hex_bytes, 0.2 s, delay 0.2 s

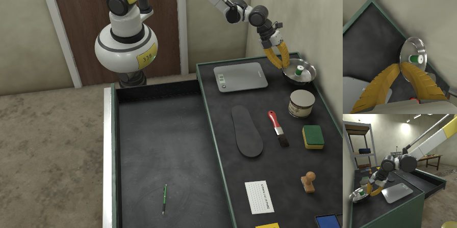R 432 1167 1331, 47 81 -34, 66 -58 -47, 3. Camera 2082, -4 74 68, 100 6 0

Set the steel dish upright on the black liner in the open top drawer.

7FA81A7DA7DA804802FFF
